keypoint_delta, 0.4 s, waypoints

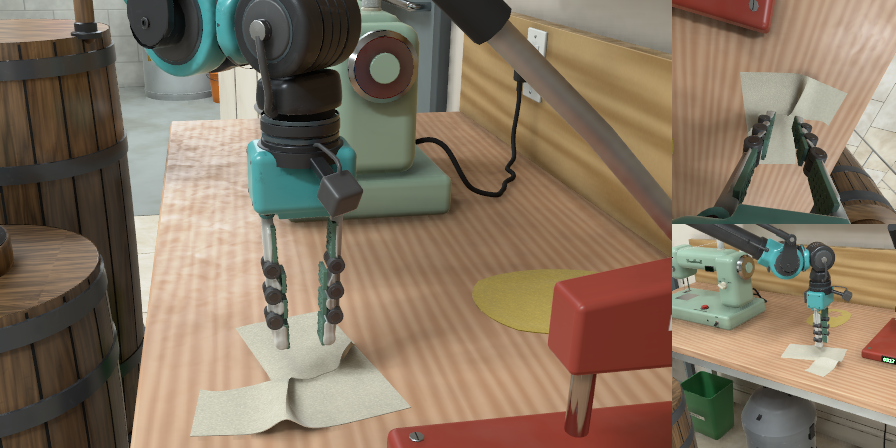R -27 325 610, 0 100 0, -98 0 -20, 27. Camera 392, 0 36 93, 100 0 0

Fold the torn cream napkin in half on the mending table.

R443512458489501521508500480
